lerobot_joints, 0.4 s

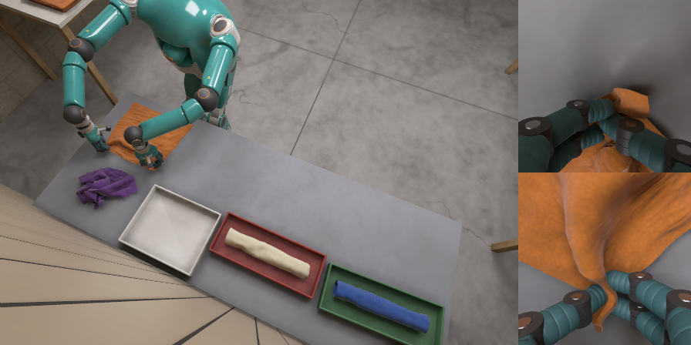R joints 106 34 -81 48 94 -81 -9, 653 -120 15, 0 0 -100, 71 71 0, 0, tips 0 -6 143, 12 7 144, -12 8 144. L joints 100 40 -72 60 -95 85 -3, 635 140 15, 1 1 -100, 72 -70 0, 0, tips 0 5 142, 12 -1 143, -12 -6 144. Torso joints 409. Base. Camera 940 769 1116, -39 -15 -91, -42 91 2
{"right_j1.pos": 105.8, "right_j2.pos": 34.3, "right_j3.pos": -81.0, "right_j4.pos": 48.2, "right_j5.pos": 93.5, "right_j6.pos": -81.3, "right_j7.pos": -8.5, "right_grip.pos": 0, "right_thumb_x.pos": 0.0, "right_thumb_y.pos": -5.6, "right_thumb_z.pos": 142.6, "right_index_x.pos": 11.5, "right_index_y.pos": 7.5, "right_index_z.pos": 144.4, "right_middle_x.pos": -11.5, "right_middle_y.pos": 7.8, "right_middle_z.pos": 144.4, "left_j1.pos": 100.4, "left_j2.pos": 40.0, "left_j3.pos": -72.1, "left_j4.pos": 59.6, "left_j5.pos": -94.7, "left_j6.pos": 85.1, "left_j7.pos": -3.1, "left_grip.pos": 0, "left_thumb_x.pos": 0.0, "left_thumb_y.pos": 4.7, "left_thumb_z.pos": 142.5, "left_index_x.pos": 11.5, "left_index_y.pos": -0.5, "left_index_z.pos": 143.4, "left_middle_x.pos": -11.5, "left_middle_y.pos": -5.9, "left_middle_z.pos": 144.3, "t1.pos": 409.3, "forward.pos": 0.0, "left.pos": 0.0, "turn_left.pos": 0.0}

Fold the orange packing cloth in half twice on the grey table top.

{"right_j1.pos": 106.5, "right_j2.pos": 35.2, "right_j3.pos": -80.7, "right_j4.pos": 49.6, "right_j5.pos": 93.6, "right_j6.pos": -82.3, "right_j7.pos": -7.8, "right_grip.pos": 0, "right_thumb_x.pos": 0.0, "right_thumb_y.pos": 3.2, "right_thumb_z.pos": 137.5, "right_index_x.pos": 11.5, "right_index_y.pos": 0.6, "right_index_z.pos": 141.4, "right_middle_x.pos": -11.5, "right_middle_y.pos": 0.1, "right_middle_z.pos": 141.4, "left_j1.pos": 101.0, "left_j2.pos": 40.8, "left_j3.pos": -72.0, "left_j4.pos": 60.9, "left_j5.pos": -94.5, "left_j6.pos": 85.9, "left_j7.pos": -2.4, "left_grip.pos": 0, "left_thumb_x.pos": 0.0, "left_thumb_y.pos": -5.7, "left_thumb_z.pos": 138.5, "left_index_x.pos": 11.5, "left_index_y.pos": 2.6, "left_index_z.pos": 142.0, "left_middle_x.pos": -11.5, "left_middle_y.pos": 3.0, "left_middle_z.pos": 141.2, "t1.pos": 409.0, "forward.pos": 0.0, "left.pos": -0.2, "turn_left.pos": 0.0}
